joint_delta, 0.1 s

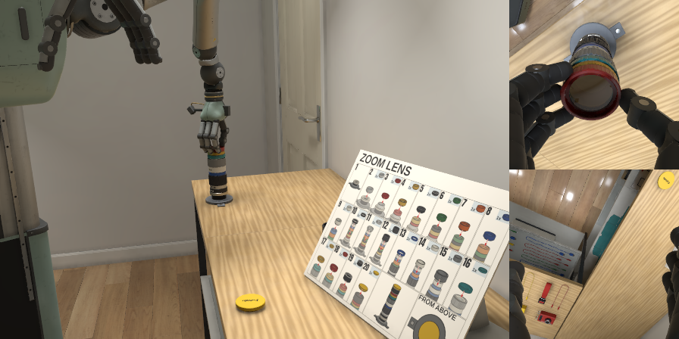R joints 135 -2 -116 81 -71 48 81, 515 45 1348, 0 0 -100, 0 100 0, 126, tips 0 -75 145, 23 74 147, 0 74 147, -23 74 147. L joints 4 113 -131 94 35 19 18, -129 683 1032, -1 -1 -100, -38 92 0, 48, tips 0 31 145, 23 -27 146, 0 -35 147, -23 -25 145. Torso joints 921. Base. Camera 1231 -270 1363, -75 61 -24, 64 77 -5

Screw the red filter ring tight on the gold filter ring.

R500500500500500500500500 L459486517496528490333485t500486497i500505499m500515497r500503499 B500500500
